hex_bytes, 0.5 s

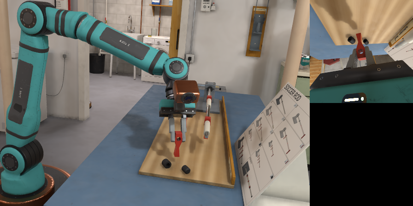R 96 367 862, 6 82 -56, 99 0 11, 22. Camera 1264, 2 29 96, 100 -6 0

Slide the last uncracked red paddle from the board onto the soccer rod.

74CB3084E9C9808A84FFF
